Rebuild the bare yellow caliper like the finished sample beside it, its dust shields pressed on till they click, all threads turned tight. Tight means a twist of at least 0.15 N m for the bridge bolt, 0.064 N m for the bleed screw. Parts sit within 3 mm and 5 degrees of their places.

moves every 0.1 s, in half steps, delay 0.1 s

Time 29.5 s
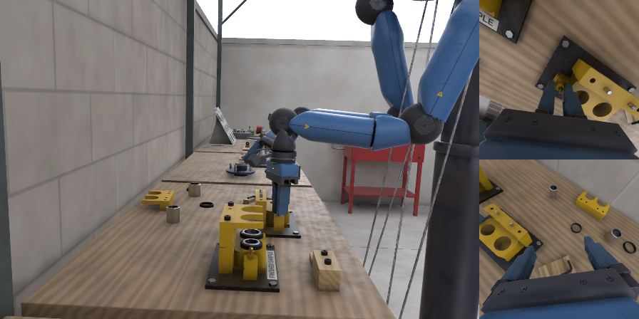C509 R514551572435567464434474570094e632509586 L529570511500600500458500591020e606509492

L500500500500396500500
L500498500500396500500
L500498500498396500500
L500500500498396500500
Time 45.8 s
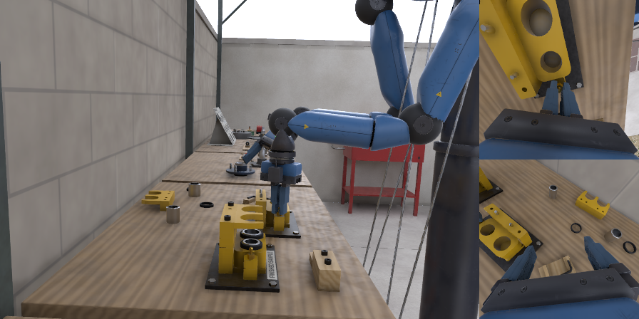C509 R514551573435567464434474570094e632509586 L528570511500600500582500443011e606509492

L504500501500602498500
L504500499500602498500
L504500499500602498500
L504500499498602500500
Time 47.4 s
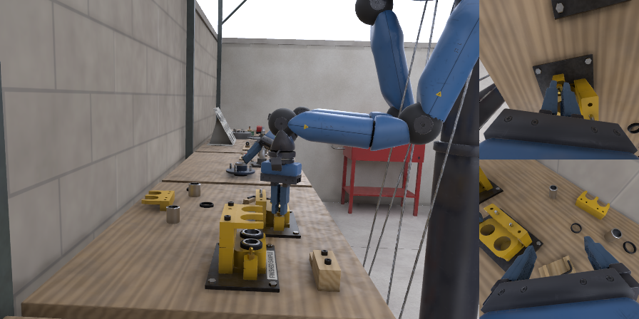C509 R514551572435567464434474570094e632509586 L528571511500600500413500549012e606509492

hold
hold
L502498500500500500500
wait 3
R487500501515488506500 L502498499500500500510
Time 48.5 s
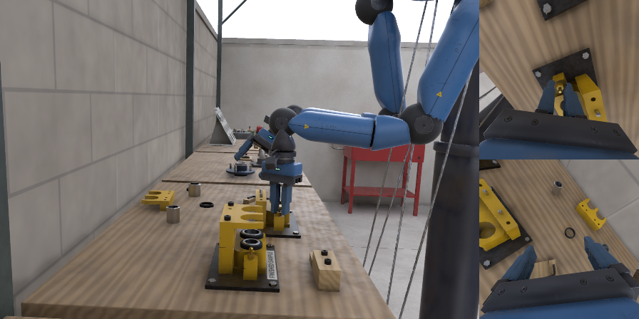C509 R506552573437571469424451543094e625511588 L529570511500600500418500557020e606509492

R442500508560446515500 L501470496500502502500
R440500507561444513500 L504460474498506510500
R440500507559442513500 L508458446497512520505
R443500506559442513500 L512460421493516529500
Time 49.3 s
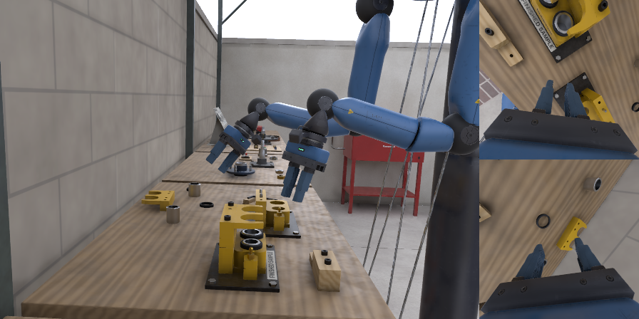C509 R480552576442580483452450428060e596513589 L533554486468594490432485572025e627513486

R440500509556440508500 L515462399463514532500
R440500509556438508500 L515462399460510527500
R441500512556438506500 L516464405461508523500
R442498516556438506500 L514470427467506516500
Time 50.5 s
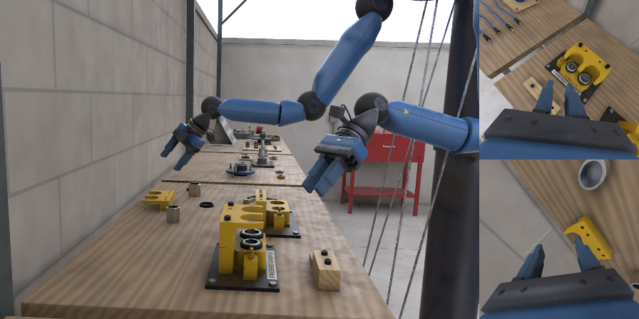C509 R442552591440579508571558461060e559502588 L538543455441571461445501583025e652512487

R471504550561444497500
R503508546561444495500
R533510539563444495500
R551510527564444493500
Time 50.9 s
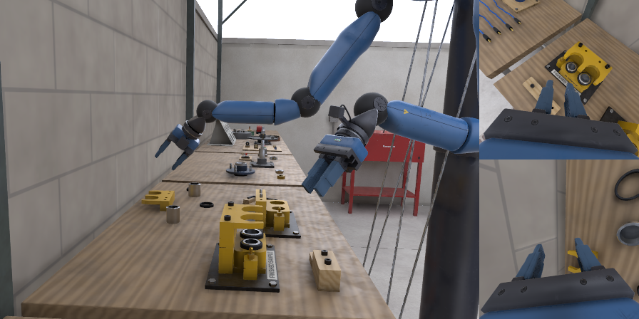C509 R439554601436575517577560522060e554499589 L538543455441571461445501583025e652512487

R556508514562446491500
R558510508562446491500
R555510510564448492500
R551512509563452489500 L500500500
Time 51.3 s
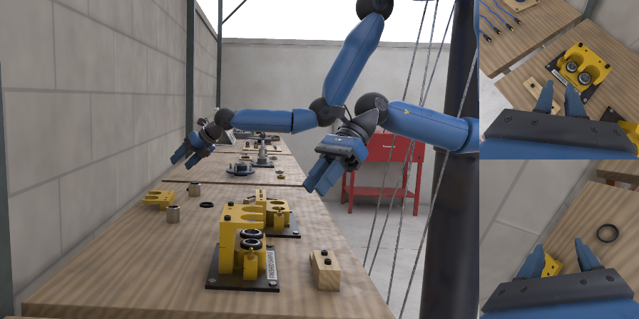C509 R451556604432569524559531575060e569507589 L539543455441571461445501583025e652512487

R546514507554460489500
R530524505533476494500
R514530502513490497500
R504520501502498499500
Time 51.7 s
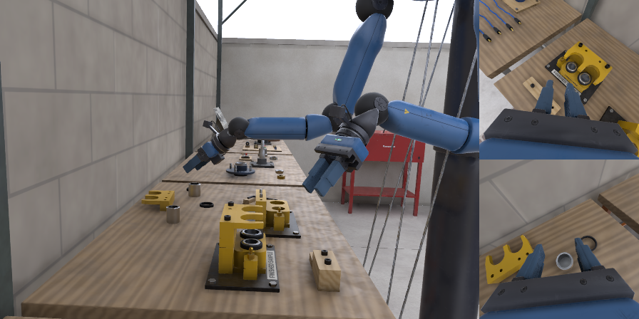C509 R459560606429564529539501592060e580510589 L539543455441571461445501583025e652512487

hold
hold
hold
hold
hold
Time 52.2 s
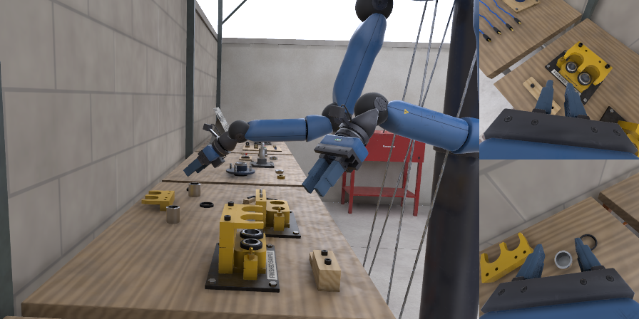C509 R459562606429564529538500592060e580510589 L538543455441571461445501583025e652512487

R506522500
R509544498
R509548498
R502538499
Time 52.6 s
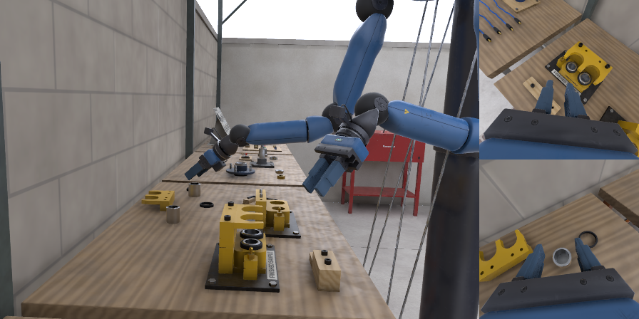C509 R461567606429564529538500592060e580510589 L539543455441571461445501583025e652512487

R500522500
R500504500
hold
R502500500500500500472
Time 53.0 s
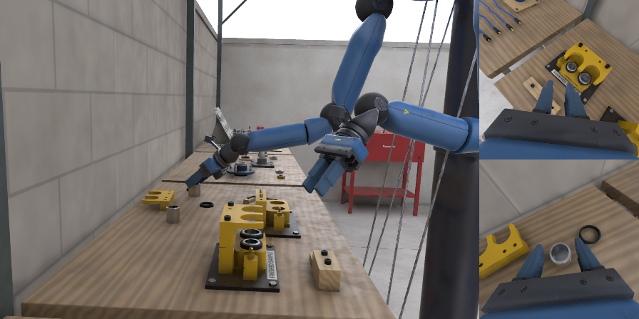C509 R461572606429564529538500592060e579510589 L538543455441571461445501583025e652512487

hold
hold
R500498500
hold
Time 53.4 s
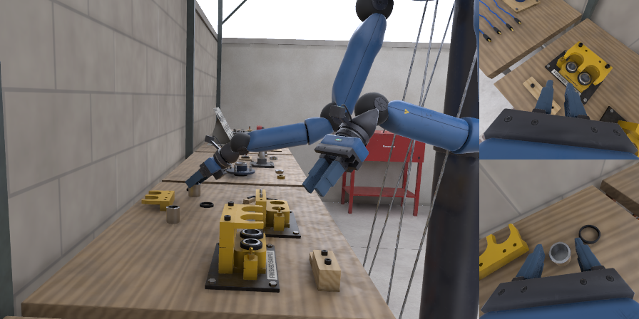C509 R461572606429564529538500592060e579510589 L539543455441571461445501583025e652512487

hold
hold
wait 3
R500488498
R502474499
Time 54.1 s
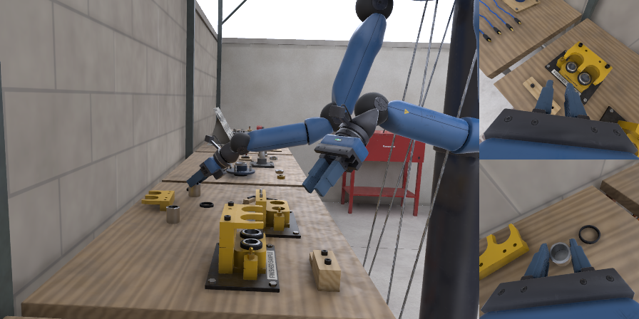C509 R461572606429564529538500592041e579510589 L538543455441571461445501583025e652512487

R508450492
R519430482
R528416472
R536408466
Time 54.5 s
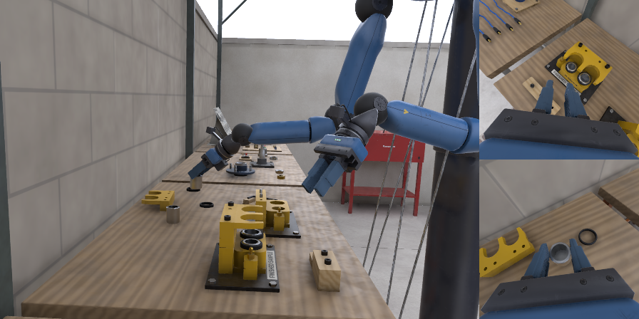C509 R463562604429565529538500592041e584511588 L538543455441571461445501583025e652512487

R539408460
R542414455500498500500
R551428447500494500500
R559444439500492502500
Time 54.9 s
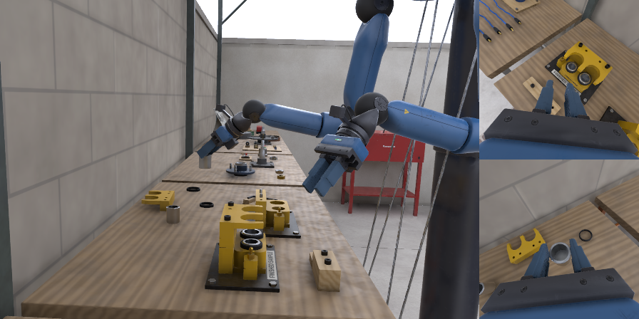C509 R472543595429565529538500593041e592513587 L538543455441571461445501583025e652512487

R567462432501490502500
R572478428502488500500
R573490424500486500500
R574496422500484500500
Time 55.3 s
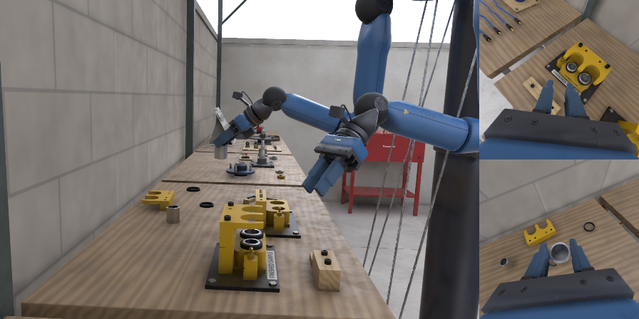C509 R486534581427564524531500595041e604514589 L538543455441571461445501583025e652512487

R574500422500482500500
R574500422500482500500
R574502422500480500500
R574502422500478500500
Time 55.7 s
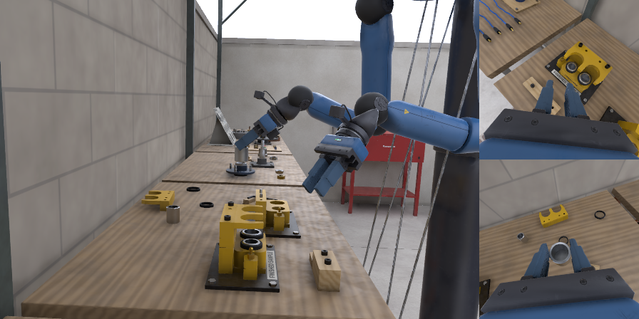C509 R503534563425564514518500598041e614513595 L538543455441571461445501583025e652512487

R574502420498476500500
R574508422498476500500
R566530428500478500500
R555554440500480500500
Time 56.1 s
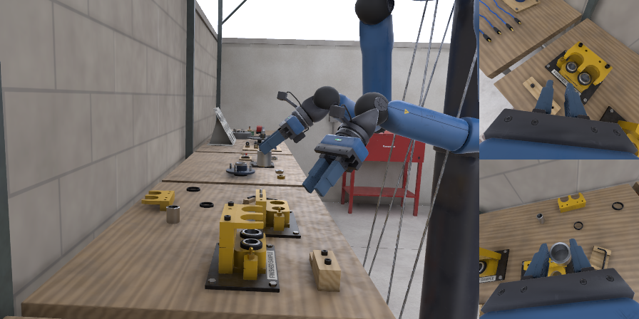C509 R519534546424564501501500600041e617511604 L539543455441571461445501583025e652512487

R534574463
R514584487500500500500
R502572499
R500550500
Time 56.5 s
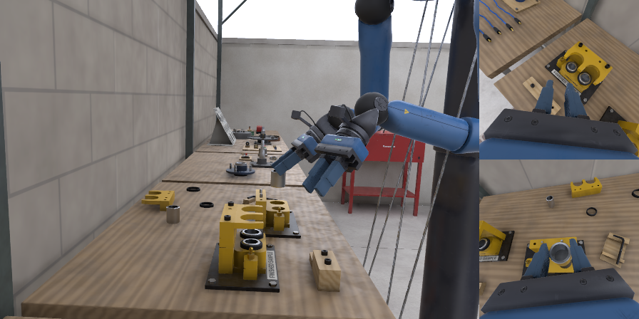C509 R527549538424564495494500600041e616511607 L539543455441571461445501583025e652512487

R502526500
R502508500
hold
hold
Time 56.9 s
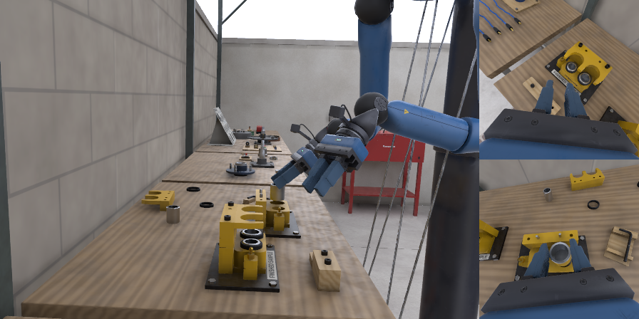C509 R527557538424564495494500600041e616511607 L538543455441571461445501583025e652512487

R504508501
R503518503
R503530503
R501538502
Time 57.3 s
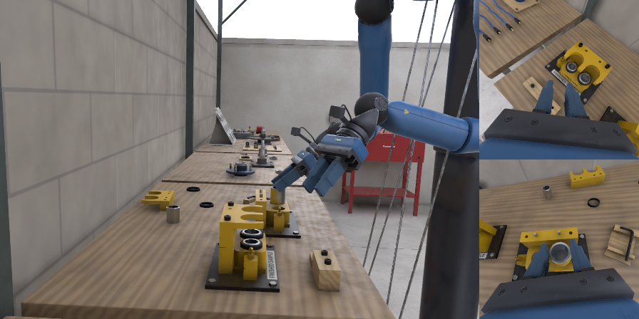C509 R527560538424564495494500600042e616511607 L538543455441571461445501583025e652512487

R502540500
R500534500500500500510
R500518500500500500507
hold
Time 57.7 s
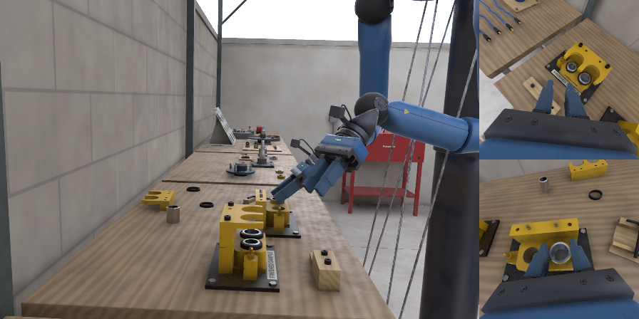C509 R527568539423564495494500600041e615511606 L538543455441571461445501583025e652512487

R502500500
hold
hold
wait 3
R504486499
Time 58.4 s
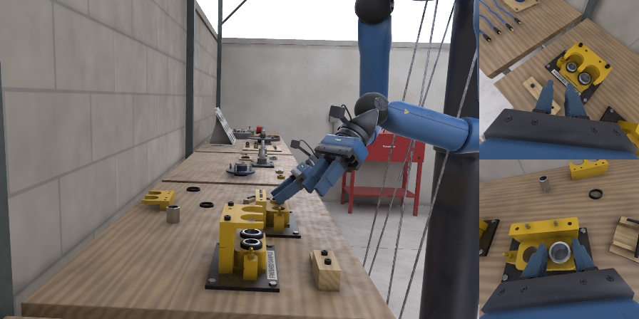C509 R527568539424564495494500600048e615511606 L538543455441571461445501583025e652512487

R506468500500500500506
R494448499
R478434497500498500500
R459426492500496500500
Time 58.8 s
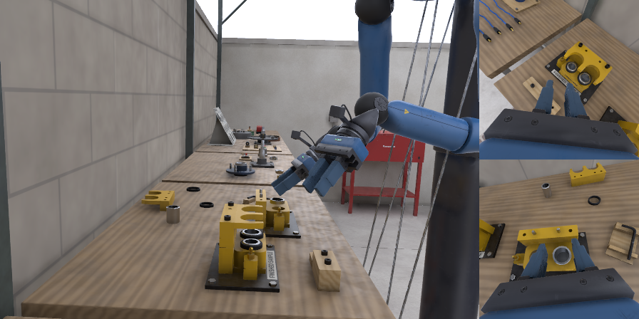C509 R527559538424564495494500600049e616511607 L539543455441571461445501583025e652512487

R441426489500496500500
R421448488500498500500
R405474486500498500500
R399498484
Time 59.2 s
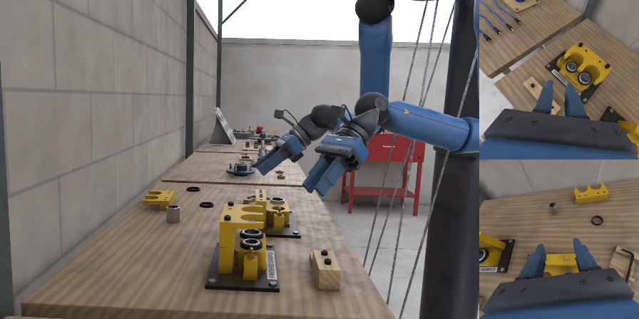C509 R512546536424565493491500600054e613512599 L539543455441571461445501583025e652512487

R400512487500496502500
R400520487
R403524485500496502500
R403524484500494502500
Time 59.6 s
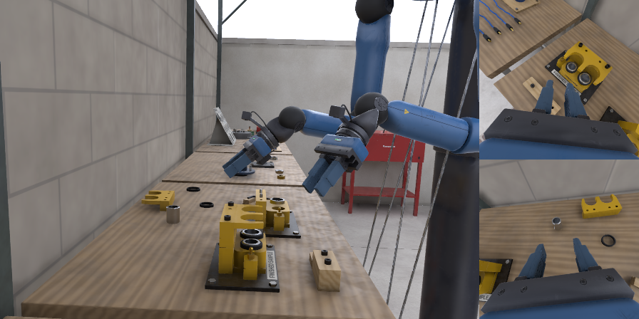C509 R489549532424564491489500599054e601514586 L538543455441571461445501583025e652512487

R401524483500494502500
R401524485500494502500
R403524484500492502500
R411526486500492502500
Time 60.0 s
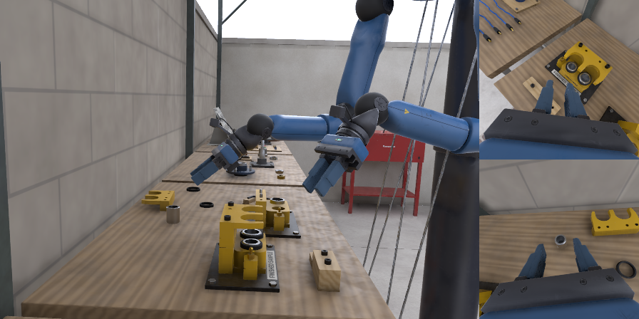C509 R467554529423563487484500599054e584511577 L539543455441571461445501583025e652512487

R425526487501494504500
R455530491500496502500
R484532496
R500522498
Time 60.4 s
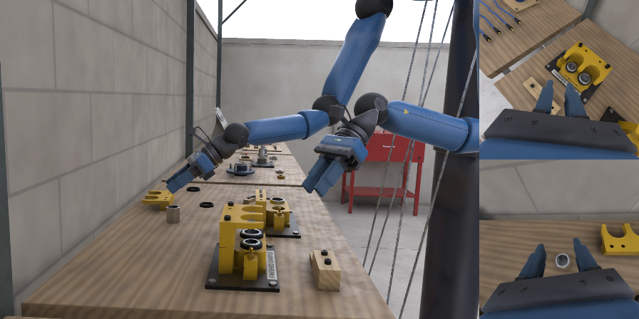C509 R453560527423562484480500598054e568505571 L538543455441571461445501583025e652512487

R502508499
hold
hold
R504522499
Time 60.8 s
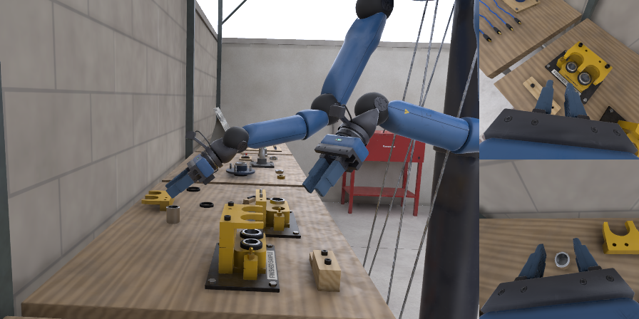C509 R453562527423562484480500598054e567504571 L539543455441571461445501583025e652512487

R509544498502500500500
R509548498
R504538499
R502522499
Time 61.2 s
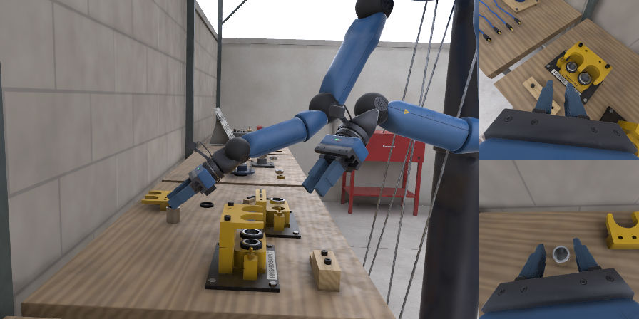C509 R455571526423562485480499598054e566503569 L538543455441571461445501583025e652512487

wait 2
R502500500500500500472
hold
R500500500
hold
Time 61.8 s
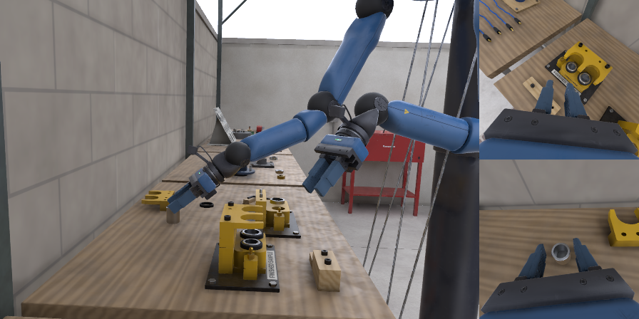C509 R455572526423561484480500598054e564502569 L538543455441571461445501583025e652512487

hold
hold
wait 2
R500488502
R502474500
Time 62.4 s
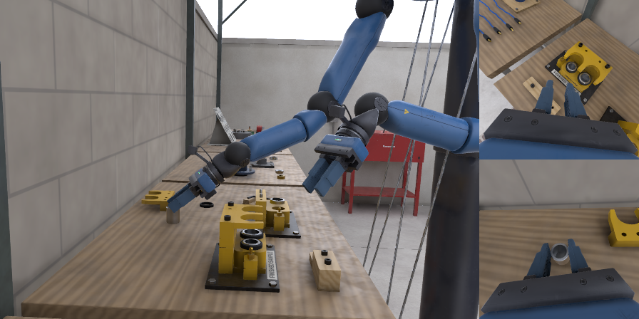C509 R455572526423561484480500598035e564502569 L538543455441571461445501583025e652512487

R510448501
R523424500500502500500
R533408498500504500500
R542400498500504502500
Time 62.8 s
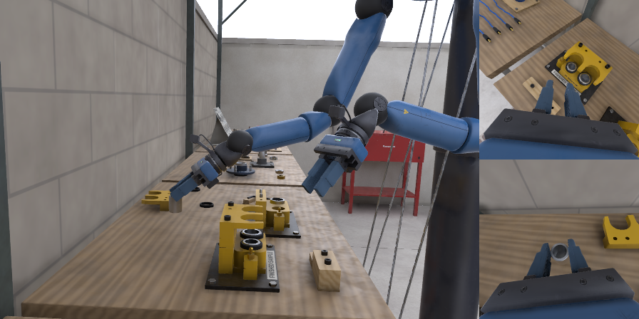C509 R457562526423562485481500598035e571506571 L538543455441571461445501583025e652512487

R552404499
R563412497500502502500
R578428495
R590448494500500500500
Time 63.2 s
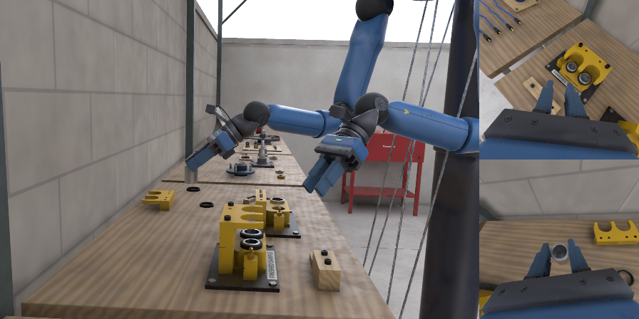C509 R469542526422562486482500598035e582510576 L538543455441571461445501583025e652512487

R600470495500498500500
R607486494500496500500
R609496493500494500500
R609500493500492500500
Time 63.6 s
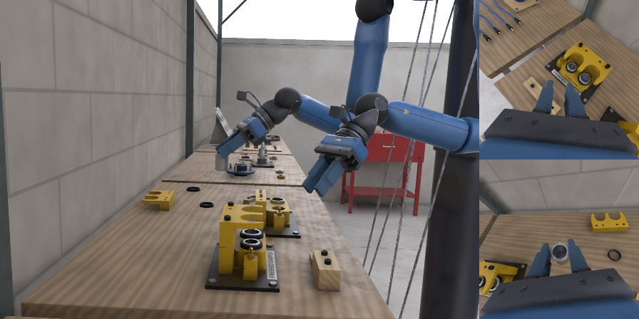C509 R490534525423562485481500598035e597513583 L538543455441571461445501583025e652512487

R609502493500492500500
R607506492500490502500
R601526493500490500500
R588548494498492500500
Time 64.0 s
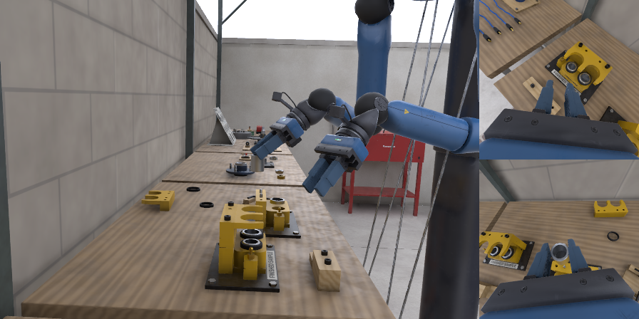C509 R515535523424562480474499597035e609513596 L538543455441571461445501583025e652512487

R552572497
R519588499500502500500
R504578499
R500554498500502500500
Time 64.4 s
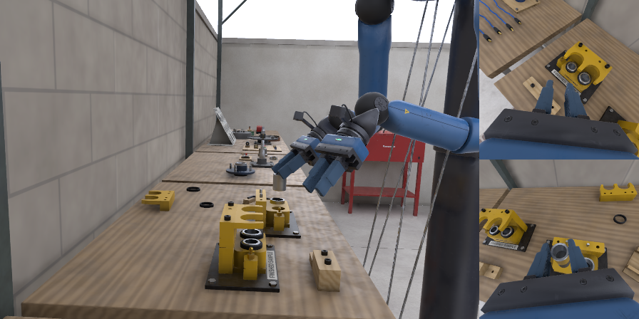C509 R527549523424561478472500596035e613512604 L539542455441571461445501583025e652512487

R500528500
hold
hold
hold
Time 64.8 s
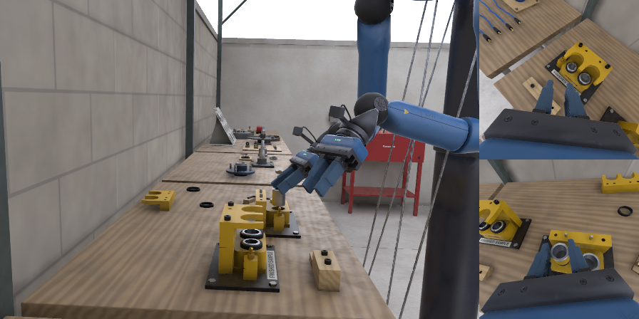C509 R527557523424561479473500596035e612512603 L538543455441571461445501583025e652512487

hold
R500500500
R500502500
R500508500
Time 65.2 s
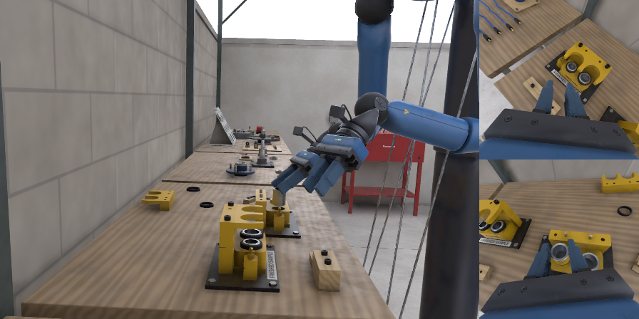C509 R527557523424561479473500596035e613512604 L538543455441571461445501583025e652512487

R500516500
R500528500
R500540500
R502540500
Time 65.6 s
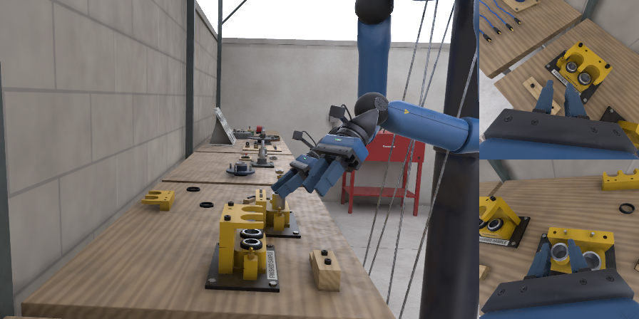C509 R527561523424561478473500596035e612512603 L539543455441571461445501583025e652512487

R502534500500500500510
R500520500500500500507
hold
hold
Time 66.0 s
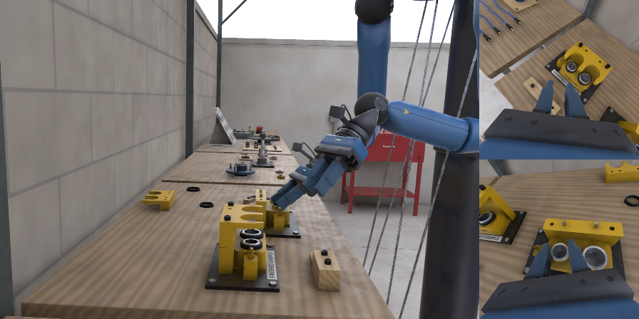C509 R527568523424561478473500596035e611512602 L538543455441571461445501583025e652512487

hold
hold
hold
hold
R505490505500500498500
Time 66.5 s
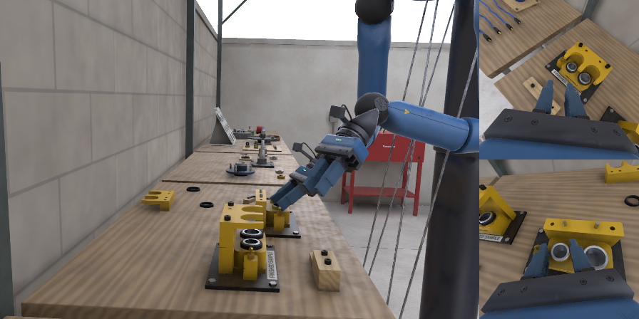C509 R527568523424561478473500596042e611512602 L539543455441571461445501583025e652512487

R506476510500500498527
R497456522500504498500
R484442537500508500500
R468434552500512500500
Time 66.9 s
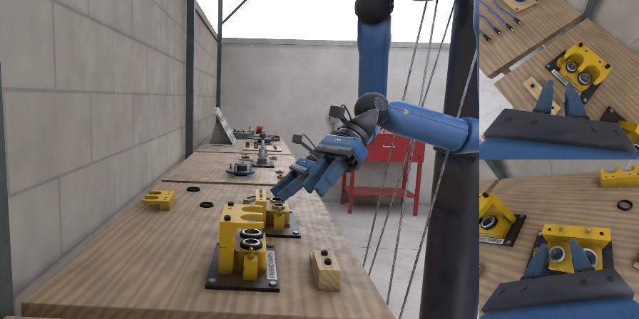C509 R526561526424562480475500597042e613512604 L538543455441571461445501583025e652512487

R457436563500516498500
R448448574500520498500
R444466583502524500500
R441486586502526500500
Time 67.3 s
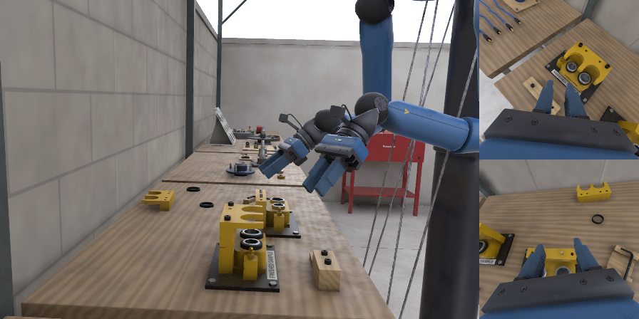C509 R516548541423563490487500599064e618511604 L539543455441571461445501583025e652512487

R438502588500526500500
R440514588500524500500
R443520587500522498500
R441520586502522499500
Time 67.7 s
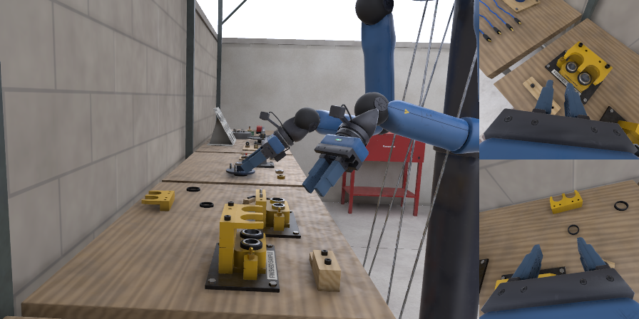C509 R503550560423563504506500600069e619512598 L539543455441571461445501583025e652512487

R440522588502522500500
R441522586500520500500
R441522586500518500500
R441522586500518500500
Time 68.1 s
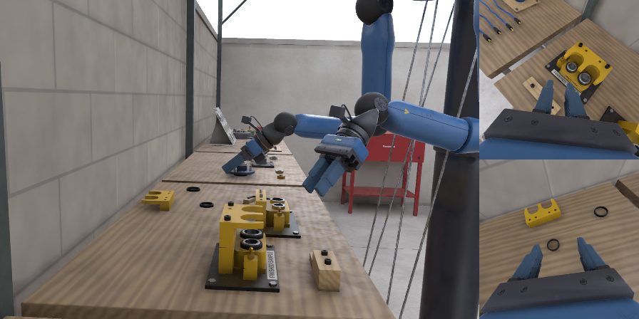C509 R490554579425564516521500598069e612513591 L539543455441571461445501583025e652512487

R441522584500516500500
R441522584500516498500
R443522585500514498500
R441522584502512500500
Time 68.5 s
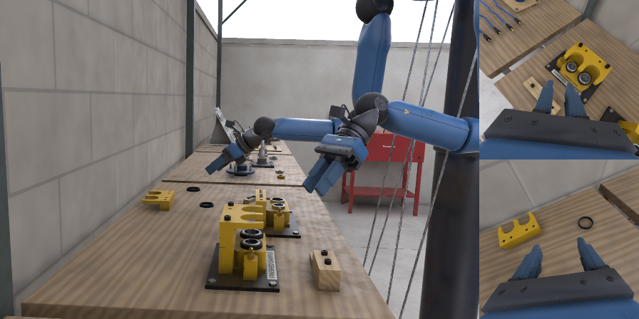C509 R477559598428565525532500595069e601514589 L539543455441571461445501583025e652512487

R441522584500512500500
R442522582500510500500
R442522582500510500500
R446522575500508498500
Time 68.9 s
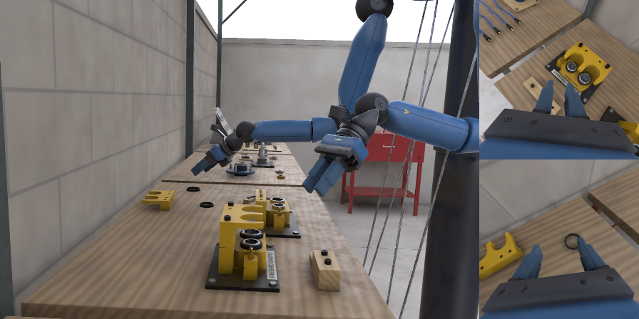C509 R464564617430564531540500592069e585512590 L538543455441571461445501583025e652512487

R455524565500506498500
R471528540500504500500
R488530515
R500520502
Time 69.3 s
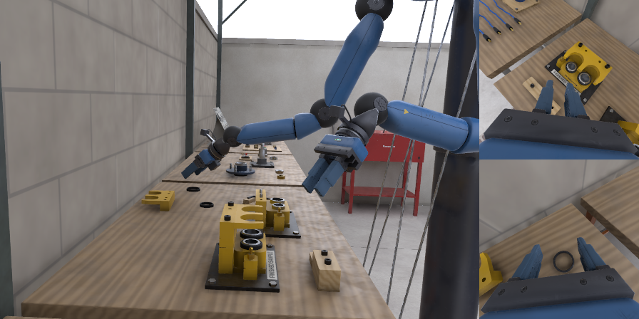C509 R455570629432565533544500590069e571507595 L538543455441571461445501583025e652512487

hold
hold
hold
R507520496
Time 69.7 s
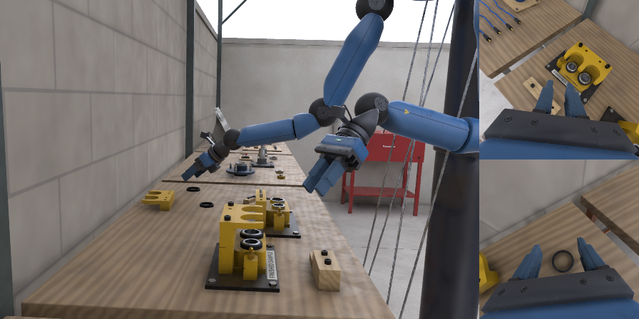C509 R456571629431565533544500590069e570507595 L539543455441571461445501583025e652512487

R513540491
R512544493
R505536497500500502500
R502520499
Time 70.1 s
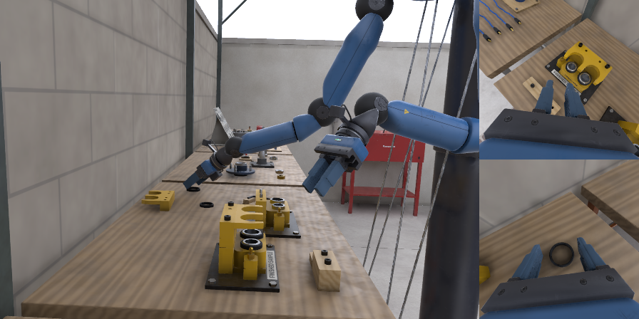C509 R458579627431565533544500590069e569507595 L538543455441571461445501583025e652512487

hold
hold
R500500500500500500477
hold
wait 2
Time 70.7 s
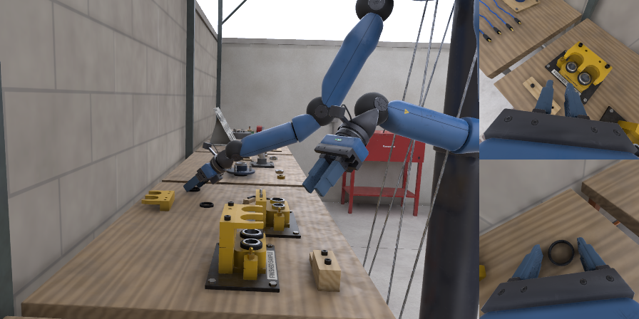C509 R458581627431564533544500590069e568506595 L539543455441571461445501583025e652512487

hold
hold
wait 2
R502488500
R502474499
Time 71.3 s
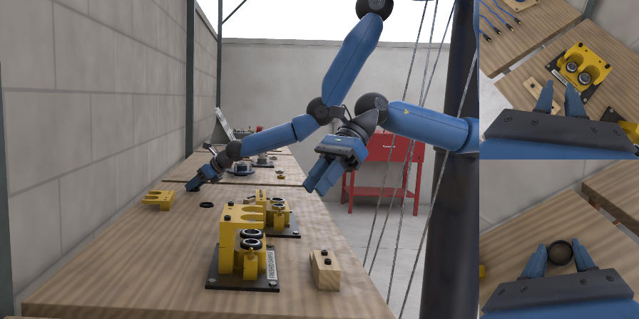C509 R458581627431564533544500590050e568506595 L538543455441571461445501583025e652512487

R512456486
R524438471
R536428457
R543426445502498500500
